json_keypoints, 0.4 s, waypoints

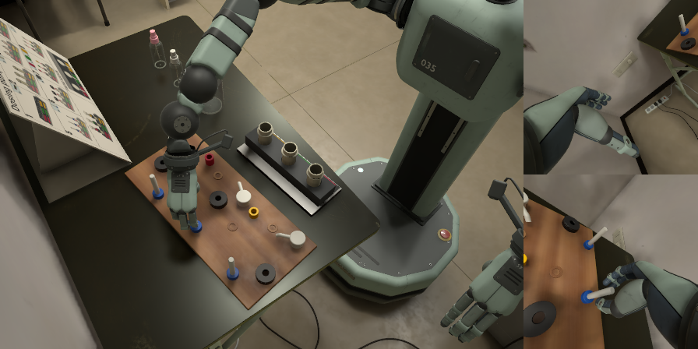R 656 -180 72, -1 -2 -100, 71 71 -2, 23, tips 13 22 104, 20 57 105, 5 57 105, -8 34 55. L 487 281 215, 0 0 -100, -100 0 0, 81, tips 13 10 103, 18 -89 104, 3 -89 105, -11 -90 102. Base. Camera 845 209 827, -39 -40 -83, -73 69 1
{"right": {"points": [656.5, -177.7, 191.8, 640.6, -194.9, 72.2, 670.8, -164.7, 71.5], "thumb": [12.7, 21.7, 103.7], "index": [20.0, 57.1, 104.8], "middle": [5.1, 57.2, 104.7], "ring": [-8.4, 33.9, 55.1]}, "left": {"points": [486.9, 281.5, 335.3, 436.4, 281.5, 215.4, 537.0, 281.5, 215.3], "thumb": [12.6, 10.3, 103.3], "index": [17.7, -89.0, 104.3], "middle": [3.4, -89.5, 105.3], "ring": [-10.6, -90.1, 102.1]}, "base": [0.0, 0.0, 0.000]}

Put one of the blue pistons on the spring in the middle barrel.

{"right": {"points": [656.3, -177.3, 187.5, 641.7, -193.3, 67.9, 669.6, -165.4, 67.2], "thumb": [12.9, 22.4, 104.6], "index": [20.0, 57.1, 105.8], "middle": [5.1, 57.0, 105.7], "ring": [-8.4, 33.9, 55.9]}, "left": {"points": [486.3, 281.4, 335.6, 436.0, 281.4, 215.6, 536.6, 281.4, 215.6]}, "base": [-0.1, 0.2, 0.000]}
